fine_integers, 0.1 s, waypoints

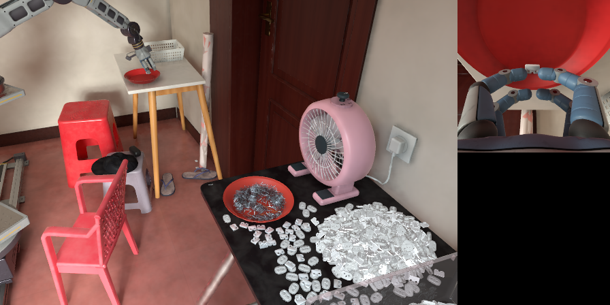R 1041 -289 39, 28 -20 -94, 58 81 0, 15, tips 18 -17 131, 18 14 130, -18 11 129, -18 -11 129. Base. Camera -454 -1587 760, 74 40 -54, 48 -88 1
104123,-28938,3873,8623,26721,-1483,1519,1842,-1671,13060,1842,1447,13025,-1842,1116,12854,-1842,-1116,12854,0,0,0

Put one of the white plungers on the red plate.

103947,-28812,1416,8618,26705,-1481,87,1842,-1368,12868,1842,1011,12827,-1842,1102,12863,-1842,-1102,12863,9,41,2
